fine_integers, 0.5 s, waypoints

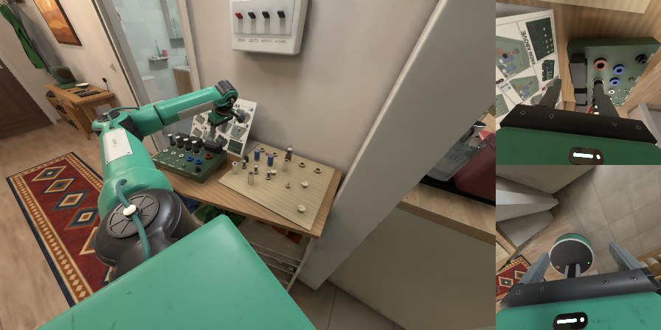R 551 -186 250, 0 0 -100, 0 -100 0, 110. L 428 711 179, -8 37 -93, -97 -23 0, 61. Base. Head 52 40. Camera 107 69 566, 47 60 -64, 79 -62 0
55112,-18627,24983,31396,5,-33,11000,42761,71062,17852,-22477,17822,4370,6076,0,0,0,9064,6970

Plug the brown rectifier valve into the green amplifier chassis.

55093,-18603,25000,31393,5,-34,11000,59033,58212,17623,-16264,22898,3109,6077,3,-3,0,9062,6970
